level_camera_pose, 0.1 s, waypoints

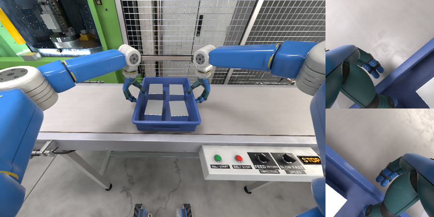R 165 387 500, -50 87 1, 87 50 -1, 52, tips 15 11 124, 20 78 125, 4 78 126. L -129 386 504, 50 87 0, 87 -50 -1, 53, tips 15 -10 124, 21 -80 126, 5 -77 126. Base. Head 0 43. Camera 451, 0 68 73, 100 0 0
R541597375450587501587550499052t500500500i500500500m500500500 L468597376550587500587450499053t500500500i500500500m500500500 B500500500 E500500

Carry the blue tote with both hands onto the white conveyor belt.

R544584373450587501587550498053t500501500i501502500m500502500 L465584374550587499587450498053t499497500m500496500 E495499
